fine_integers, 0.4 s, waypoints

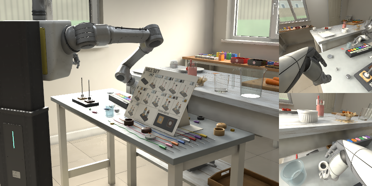R 642 -296 37, 47 12 -88, 26 -97 0, 32, tips 13 18 134, 16 84 135, 7 47 80, -11 43 71. L 700 258 199, -31 -37 -88, -77 64 0, 18, tips 15 -27 135, 16 -75 136, 7 -47 80, -11 -43 71. Base. Camera -1281 -1116 529, 89 39 -22, 40 -92 0
64160,-29558,3743,-29580,-3904,-7594,3163,1317,1782,13441,1609,8388,13528,686,4741,7998,-1090,4346,7089,69967,25817,19930,11395,-24181,2900,1813,1457,-2660,13468,1605,-7485,13559,709,-4699,7972,-1078,-4334,7100,0,0,0

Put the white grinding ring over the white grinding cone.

64394,-29601,1806,-29569,-3908,-7639,3153,1355,1829,13440,1603,8367,13524,681,4661,7942,-1094,4405,7007,70034,25767,19911,11306,-24230,2886,1728,1431,-2613,13467,1586,-7448,13555,703,-4713,7998,-1080,-4333,7109,4,8,3
